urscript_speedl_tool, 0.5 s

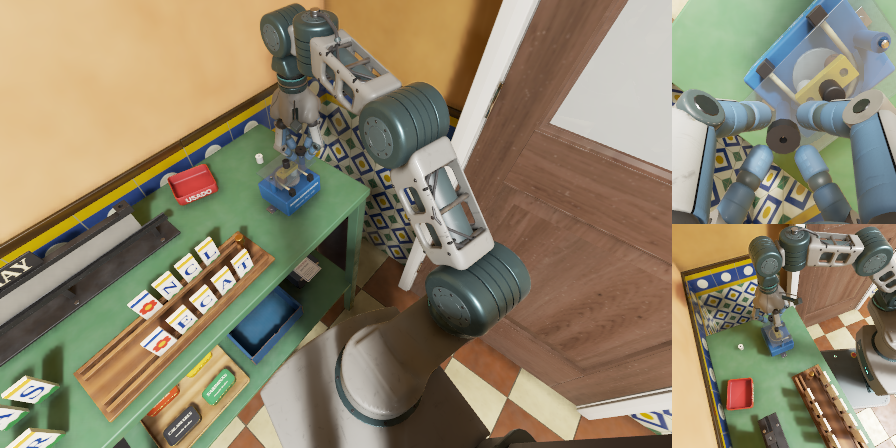R -86 515 597, 0 100 0, -78 0 63, 34, tips 0 -27 157, 27 0 157, 0 26 157, -26 0 157. Base. Camera 636, 0 81 59, 100 0 0

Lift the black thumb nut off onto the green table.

speedl(in_tool([0.000, -0.001, 0.000, 0.00, 0.00, 2.07]), a=5)
rq_move(201)
set_thumb([0.000, 0.000, 0.000])
set_index([0.000, 0.000, 0.000])
set_middle([0.000, 0.000, 0.000])
set_ring([0.000, 0.000, 0.000])
set_base([0.000, 0.000, 0.000])
